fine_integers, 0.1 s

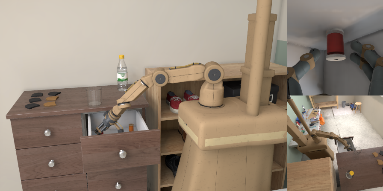R 554 -208 730, 47 -43 -77, 67 74 0, 42, tips 0 -28 122, 10 28 123, -10 28 123. Camera 590 1102 1324, -19 -94 -30, -98 20 -2
55354,-20753,72957,8953,23049,-3214,4183,0,-2849,12213,967,2797,12346,-967,2752,12299

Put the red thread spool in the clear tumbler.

55555,-20882,72677,8932,23022,-3199,4159,0,-2847,12293,967,2832,12346,-967,2729,12296
